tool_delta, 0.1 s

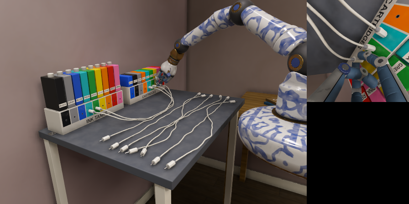R 27 296 1229, -44 84 30, -70 -54 47, 19, tips 0 28 101, 11 1 148, -13 2 148. Base. Camera 352, -1 31 95, 100 4 0

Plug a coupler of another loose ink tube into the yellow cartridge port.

R500503502500500500485i488499495m512500496 B500500500
